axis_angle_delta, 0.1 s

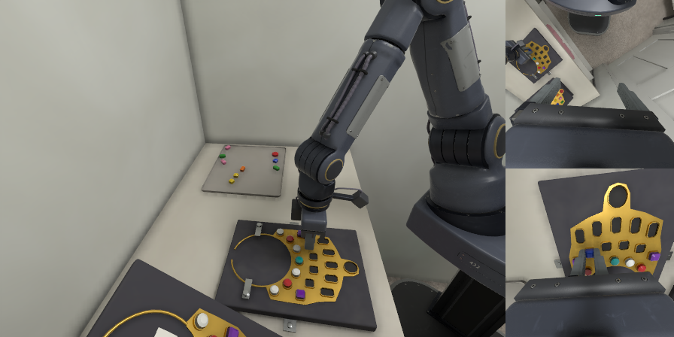R 390 -346 40, 0 0 -100, 76 65 0, 15. L 376 31 467, 0 0 -100, 0 100 0, 110. Base. Camera 722 -117 518, -50 -65 -57, -77 64 -5

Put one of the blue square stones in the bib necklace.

right position: 0.0 0.0 -0.1; rotation: -0.15 0.99 0.05 0.1; gripper: 3.0
left position: 0.0 0.0 0.0
base: 0.0 0.0 0.0
